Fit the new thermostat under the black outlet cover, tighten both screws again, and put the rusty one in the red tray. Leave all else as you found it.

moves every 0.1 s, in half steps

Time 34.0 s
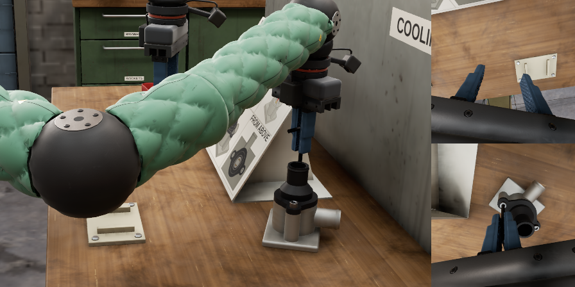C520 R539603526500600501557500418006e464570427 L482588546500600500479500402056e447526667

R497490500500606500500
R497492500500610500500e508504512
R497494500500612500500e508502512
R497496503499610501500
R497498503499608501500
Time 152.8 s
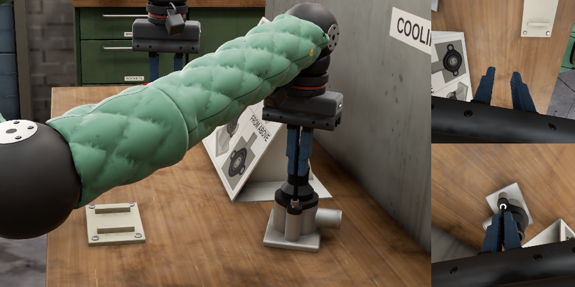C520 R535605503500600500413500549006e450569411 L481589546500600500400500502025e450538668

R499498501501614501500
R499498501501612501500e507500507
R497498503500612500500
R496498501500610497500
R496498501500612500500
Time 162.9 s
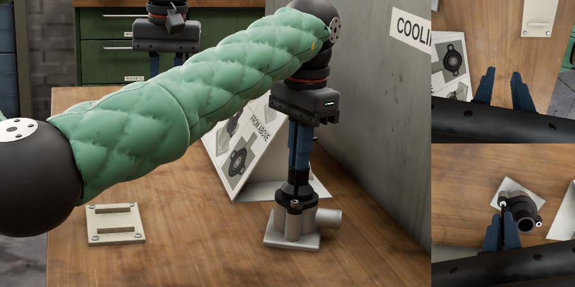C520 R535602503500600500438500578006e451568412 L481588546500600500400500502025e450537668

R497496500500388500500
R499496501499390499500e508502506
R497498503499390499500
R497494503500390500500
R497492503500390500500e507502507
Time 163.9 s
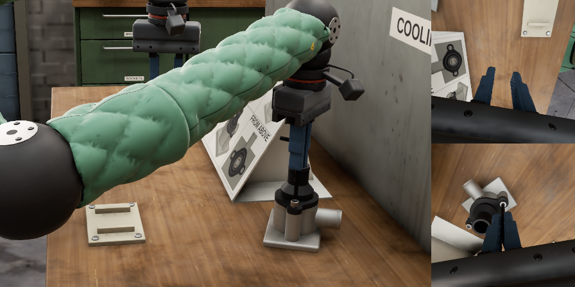C520 R535602503500600500455500411006e451569412 L482588546500600500400500502025e450537668

R497496503500390500500e507500507 Le505518493
R499500501500400500500
R500492500500420500500
R496498501500448500500
hold
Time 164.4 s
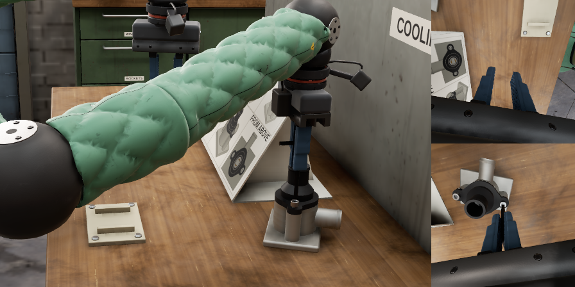C520 R535602503500600500524500403006e451569412 L481588546500600500400500502025e450538668

R497494503500496500500
hold
hold
R497500500
R497506500500498500500
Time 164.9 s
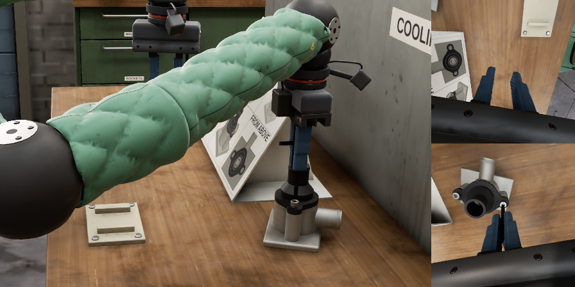C520 R535603503500600500524500403006e451569412 L481588546500600500400500502025e450538668

R497510500
R497512503
R497508503
hold
hold
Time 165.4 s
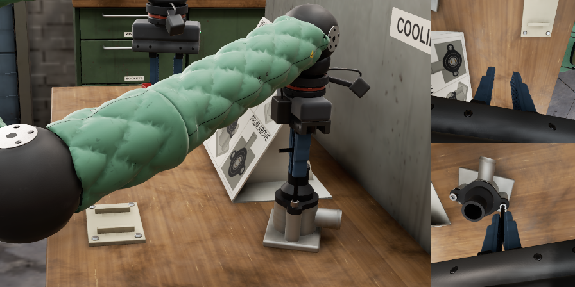C520 R535605503500600500525500403006e451570412 L481588546500600500400500502025e450538668

R499498501500524500500
R496498501500550500500e505504506
R497498503501578499500
R497498503500600500500e505504506
R499498501500608500500
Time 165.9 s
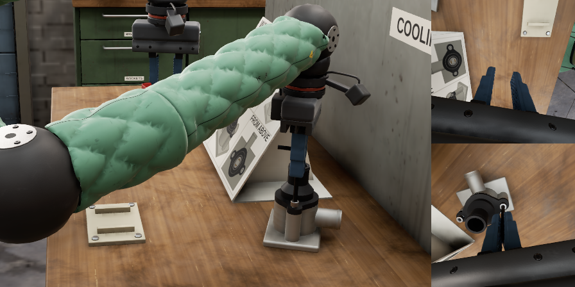C520 R535605503500600500464500407006e450570411 L481588546500600500400500502025e450538668

R497498503500612500500e508502506
R497498503500614500500
R499498501500614500500
R499498501500610500500e507502507
R499498501501610499500
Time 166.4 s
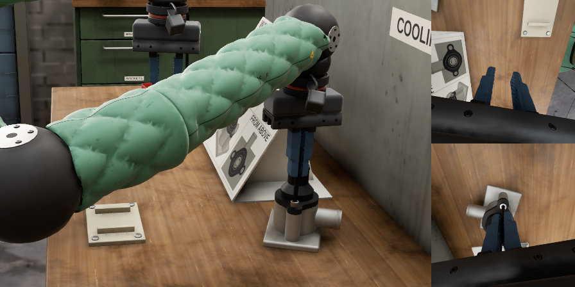C520 R535605503500600500402500481006e451570412 L481588546500600500400500502025e450538668

R499498501500612500500
R499498501500612500500e508508509
R499498501500612500500
R499498501500612500500
R497498500500612500500e507506507
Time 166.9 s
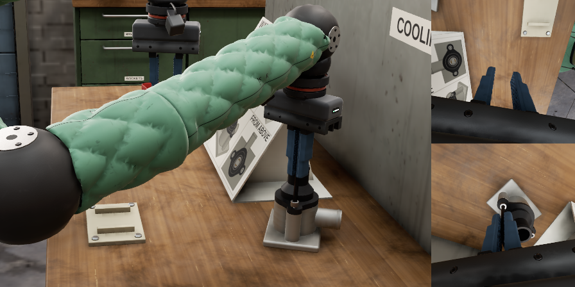C520 R535605503500600500432500574006e451570412 L481589546500600500400500502025e450538668

R497498503500614500500
R496500501500610500500e507500505
R497498503500612500500
R497498500500612500500
R499498501500612500500
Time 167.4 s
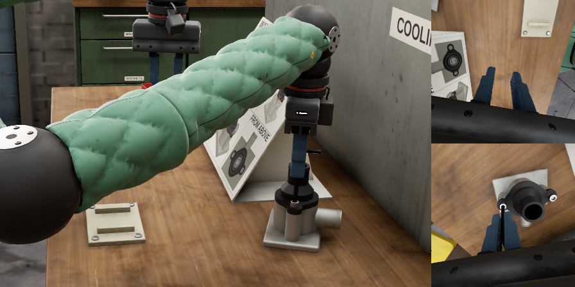C520 R535605503500600500526500596006e451570412 L482588546500600500400500502025e450539668

R497498500500612500500e505502506
R496498501500612500500
R496498501500612500500
R497498503499612499500
R497498503500610500500e507504507
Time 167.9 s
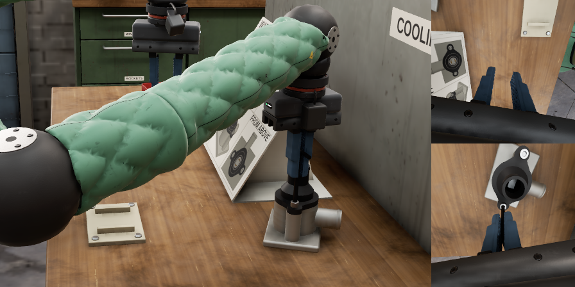C520 R535605503500600500596500529006e450571412 L481588546500600500400500502025e450538668

R499498501500608500500
R499498501500594500500
R497498503500568500500
R497492503500538500500
R497484503500512500500e508494506
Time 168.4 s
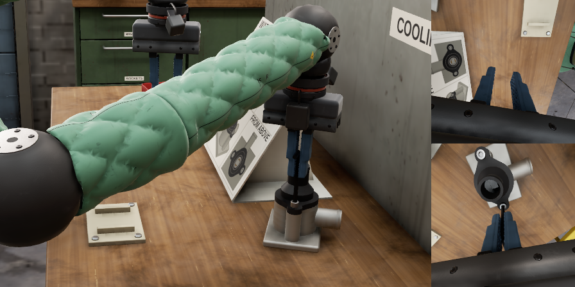C520 R535605503499600500594500467006e451571412 L482589546500600500400500502025e450538668

R497480503501466499500
R496480501501422499500
R496486501499396499500
R497492500499388499500e508500509
R499494501500390500500e508500509
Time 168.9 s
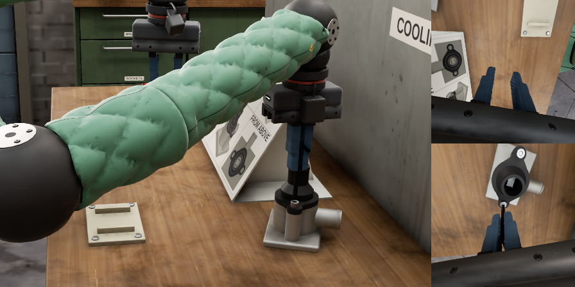C520 R535602503500600500591500542006e451570412 L481588546500600500400500502025e450538668

R499494501500392500500
R497498503500390500500
R499496501500388500500e508504509
R499496501500390500500
R499494501499392499500
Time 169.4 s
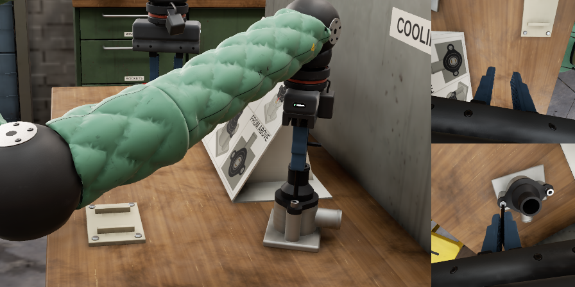C520 R535602503500600501514500599006e451569412 L481588546500600500400500502025e450537668

R497496503499388499500e510504508
R497494503500388500500
R497496500500388500500
R499494501500388500500e507502507
R496496501499390499500
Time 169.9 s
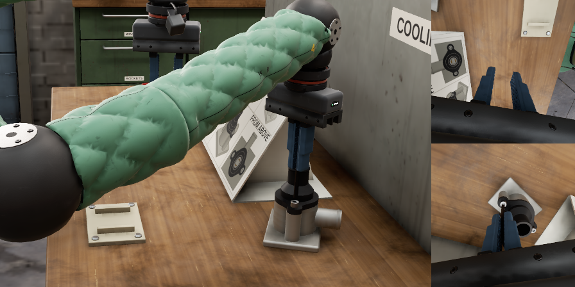C520 R535602503500600500424500565006e451570412 L481588546500600500400500502025e450538668

R497496503499390499500
R497498503499388499500e508506509
R499496501500390500500
R497496500500390500500
R496498501500388500500e508502506
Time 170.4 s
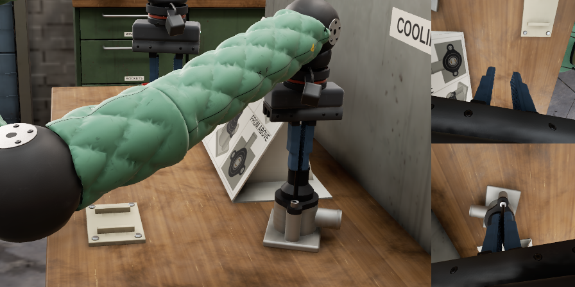C520 R535603503500600500405500470006e451570412 L481589546500600500400500502025e450537668

R497494503499390499500
R497494503499388499500
R497494503500388500500e508504509
R496498501500390500500
R497496500500388500500
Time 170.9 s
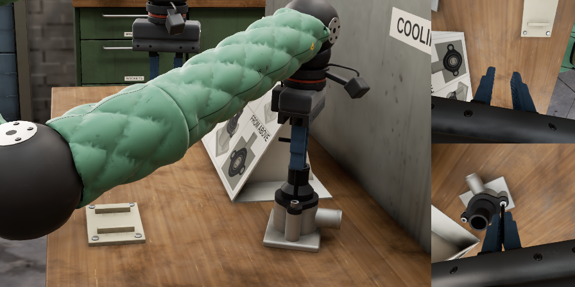C520 R535602503500600500475500403006e451569412 L481588546500600500400500502025e450538668

R499498501500400500500e507504507
R499496501500422500500
R497496503500450500500
R496498501500476500500
hold
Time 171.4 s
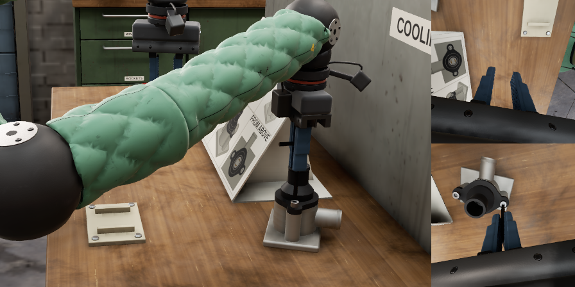C520 R535602503500600500525500403006e451569412 L481589546500600500400500502025e450537668

hold
hold
R497500503
R497506503
R499512501499500499500
R499512501
